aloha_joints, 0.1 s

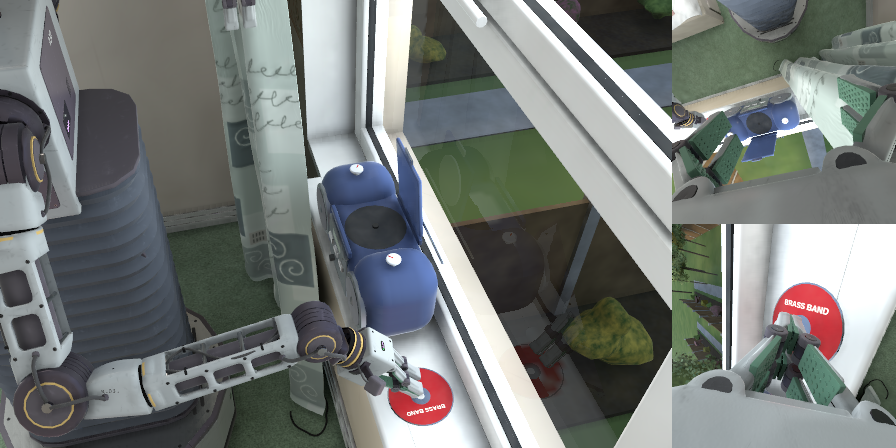R joints -4 36 5 101 26 -53 -74, 620 -497 53, 71 -12 -70, -69 13 -72, 0. L joints 130 24 -94 97 -52 98 -105, 431 -4 529, 0 0 -100, 0 100 0, 112. Torso joints 335. Camera 339 -1112 1101, 16 69 -70, 97 -24 -1
[2.277, 0.420, -1.643, 1.698, -0.904, 1.703, -1.841, 1.00, -0.064, 0.629, 0.082, 1.755, 0.447, -0.923, -1.290, 0.00, 0.335]

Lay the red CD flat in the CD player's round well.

[2.277, 0.420, -1.643, 1.697, -0.904, 1.703, -1.841, 1.00, -0.050, 0.622, 0.067, 1.722, 0.442, -0.901, -1.295, 0.00, 0.335]
